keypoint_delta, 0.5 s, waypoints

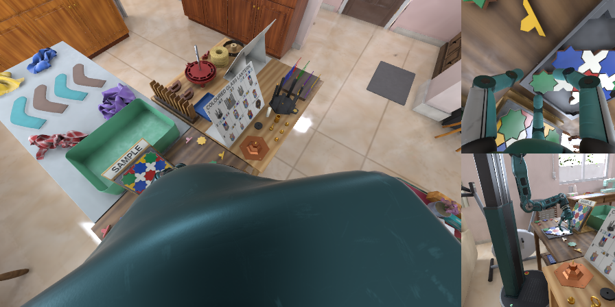R -230 800 199, 0 100 0, -39 0 -92, 58, tips 0 -38 153, 33 19 153, -32 19 152. Base. Camera 850, 0 91 41, 100 0 0

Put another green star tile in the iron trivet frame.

R623504594515499498484500505t500499500i501500500m499501501 B500500500
